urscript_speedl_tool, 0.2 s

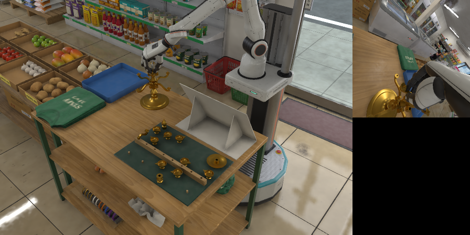R -145 968 1714, -5 97 24, -100 -4 -4, 2, tips 21 54 176, 33 78 178, 8 78 177, -14 61 79, -31 59 72. Base. Camera 2041, -1 61 79, 100 1 0

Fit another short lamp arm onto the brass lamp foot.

speedl(in_tool([0.003, -0.002, 0.004, 0.01, 0.04, 0.01]), a=5)
rq_move(255)
set_thumb([0.000, 0.000, 0.000])
set_index([0.000, 0.000, 0.000])
set_middle([0.000, 0.000, 0.000])
set_ring([0.000, 0.000, 0.000])
set_little([0.000, 0.000, 0.000])
set_base([0.000, 0.000, 0.00])
